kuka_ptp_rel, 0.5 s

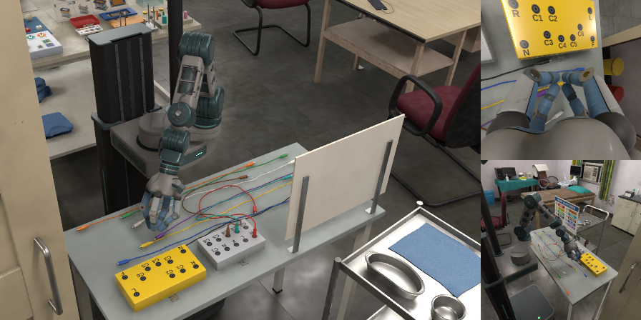R joints -53 104 16 126 4 5 92, 423 -242 97, 28 -48 -83, -83 -55 4, 13, tips 0 -16 157, 16 0 158, 0 16 158, -16 0 158. Torso joints 579. Base. Camera 1520 -892 1289, -60 53 -60, 63 77 5

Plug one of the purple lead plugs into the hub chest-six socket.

PTP_REL {A1 5.73, A2 -5.46, A3 5.30, A4 -4.25, A5 6.16, A6 7.55, A7 16.55}
GRIP(13.2)
